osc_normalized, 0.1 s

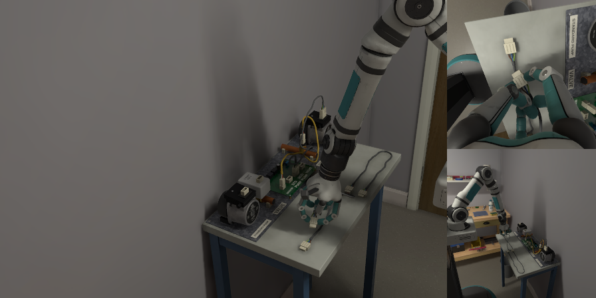R 475 197 57, 19 19 -96, 43 -90 -10, 39, tips 0 28 100, 17 -3 144, 16 22 108, -16 22 108, -16 -3 143. Base. Camera -16 1241 1010, 52 -68 -52, -82 -56 -9

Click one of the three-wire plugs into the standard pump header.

[0.042, -0.056, 0.013, -0.071, -0.053, 0.056, 0.51, 0.000, 0.000, 0.000, 0.000, 0.000, 0.000, 0.000, 0.000, 0.000, 0.000, 0.000, 0.000, 0.000, 0.000, 0.000, 0.000, 0.000, 0.000]
